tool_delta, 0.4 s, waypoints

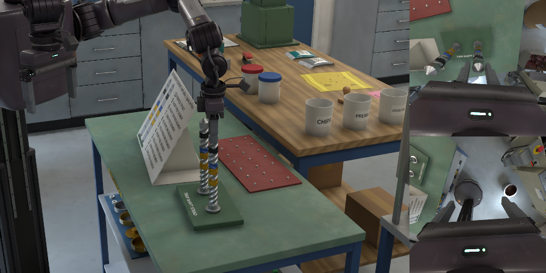R -343 457 1252, 0 100 0, -58 0 -82, 110. L 23 662 1521, 0 100 0, 8 0 -100, 34. Base. Camera 924, 0 40 92, 100 0 0

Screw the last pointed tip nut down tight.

R500500500500500500500 L500500500500500404500 B500500500
